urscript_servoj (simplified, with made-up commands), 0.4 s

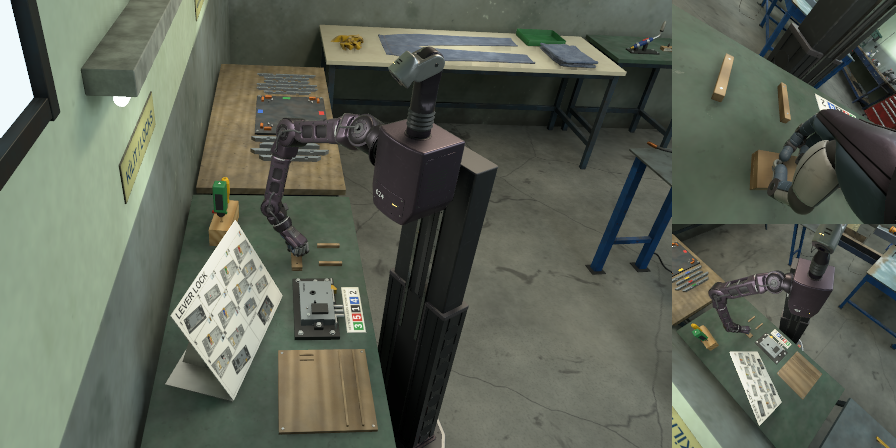R joints 36 72 -111 78 -42 43 25, 149 -375 12, 0 -1 -100, -50 87 0, 1, tips 14 28 90, 16 46 92, 6 37 56, -8 34 51, -18 33 46. Torso joints 928. Base. Camera 1017 941 1270, -50 -64 -58, -82 57 7
servoj([0.6368, 1.2491, -1.9398, 1.3652, -0.7336, 0.7427, 0.4337])
rq_move(252)
set_thumb([0.014, 0.028, 0.090])
set_index([0.016, 0.046, 0.092])
set_middle([0.006, 0.037, 0.056])
set_ring([-0.008, 0.034, 0.051])
set_little([-0.018, 0.033, 0.046])
set_torso([0.928])
set_base([0.000, 0.000, 0.0000])

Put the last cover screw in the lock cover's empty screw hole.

servoj([0.7635, 1.3524, -1.9863, 1.6255, -0.9349, 0.6955, 0.6817])
rq_move(253)
set_thumb([0.015, 0.033, 0.088])
set_index([0.016, 0.043, 0.090])
set_middle([0.006, 0.037, 0.057])
set_ring([-0.009, 0.035, 0.049])
set_little([-0.018, 0.034, 0.045])
set_base([0.000, 0.000, -0.0001])
